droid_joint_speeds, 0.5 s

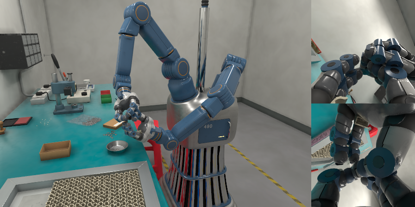R joints 63 14 -8 134 102 57 136, 335 -472 183, 91 0 -41, 22 84 50, 2, tips 0 -15 108, 14 13 121, -15 6 111. L joints -31 115 38 55 111 72 -34, 325 -468 152, 17 -81 57, -45 45 77, 11, tips 0 20 116, 16 -16 117, -15 -12 115. Torso joints 119. Camera 1087 -560 486, -92 24 -32, 25 97 -1

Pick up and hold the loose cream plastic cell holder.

[-0.04, -0.17, 0.01, -0.03, -0.11, -0.08, 0.22, 0.76, -0.002, -0.021, 0.000, 0.001, 0.036, -0.032, 0.000, 0.033, -0.001, 0.00, 0.00, 0.00, 0.00, 0.00, 0.00, 0.00, 0.91, 0.000, 0.000, 0.000, 0.000, 0.000, 0.000, 0.000, 0.000, 0.000, 0.000]
